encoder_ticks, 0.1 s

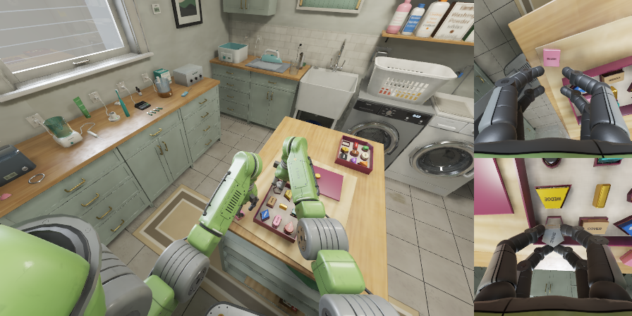R joints -14 31 33 38 143 117 -8, 637 -31 78, 11 6 -99, -96 28 -9, 22, tips 19 -19 147, 18 19 147, -18 7 147, -18 -6 147. L joints -16 -22 85 47 122 144 -79, 455 100 103, 0 0 -100, 79 -61 0, 27, tips 18 21 147, 18 -22 146, -18 -22 146, -18 21 146. Torso joints 774. Base. Head 15 45. Camera 95 38 746, 69 17 -70, 26 -97 1
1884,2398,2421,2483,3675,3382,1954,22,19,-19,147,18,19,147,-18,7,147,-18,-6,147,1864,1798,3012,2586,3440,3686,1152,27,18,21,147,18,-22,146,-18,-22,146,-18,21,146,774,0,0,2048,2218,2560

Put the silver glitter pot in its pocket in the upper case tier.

1883,2400,2403,2484,3688,3357,1966,7,18,-14,145,18,12,145,-18,4,145,-18,-3,145,1865,1798,3012,2585,3441,3685,1152,27,18,22,147,18,-22,146,-18,-22,146,-18,21,146,774,0,0,2048,2218,2560
